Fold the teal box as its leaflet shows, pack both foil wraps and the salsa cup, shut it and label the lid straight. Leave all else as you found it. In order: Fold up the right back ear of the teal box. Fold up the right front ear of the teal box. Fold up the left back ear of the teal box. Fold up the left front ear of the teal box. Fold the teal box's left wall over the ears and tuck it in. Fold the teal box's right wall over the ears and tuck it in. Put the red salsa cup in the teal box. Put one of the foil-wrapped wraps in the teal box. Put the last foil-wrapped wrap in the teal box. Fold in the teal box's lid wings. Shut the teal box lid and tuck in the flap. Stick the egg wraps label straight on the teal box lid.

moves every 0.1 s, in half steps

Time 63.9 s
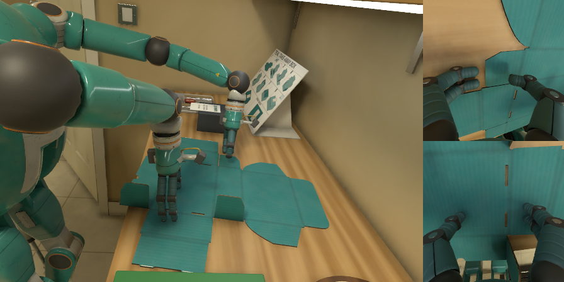C527 R485612389514599498493499400101t500441645i512558646m488561645e452528325 L521616450498595470493470405045t500532629i512470630m488470630e456550500

L501506490i500498502m500497502
Rm500494503 L501506482i500498502m500497502
Rm500493503 L500504473
L502504474m500498502
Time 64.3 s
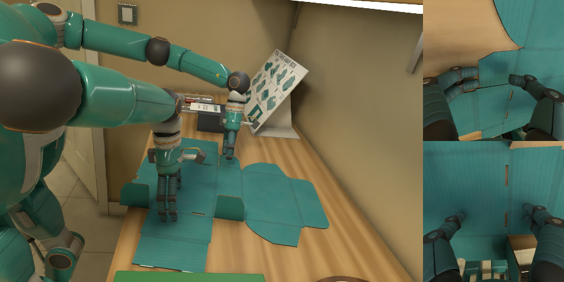C527 R485612389514599498493499400101t500441645i512558646m488561646e453528325 L521615446498595470493470405047t500532629i512469630m488468630e457550499

Rm500492503 L502500486
Rt500499501 L502494491m500499502
Rm500491503 L503488494496500499500
L501480493494500500500m500501501
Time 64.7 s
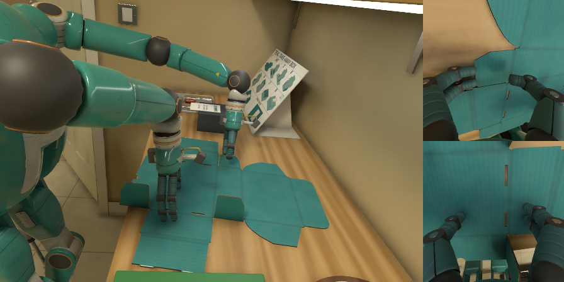C527 R485611389514599498493499400101t500441646i512558646m488560646e453528325 L521614446498595469494469405050t500532629i512466632m488466632e457549499

Rm500491503 L502476491492500500500i500503500m500503500
L502474489492500500500i500504499m500504499
Rm500490502 L501474487492500500500m500505498
Ri500499500m500495501 L501474484492500500500i500505498m500506498
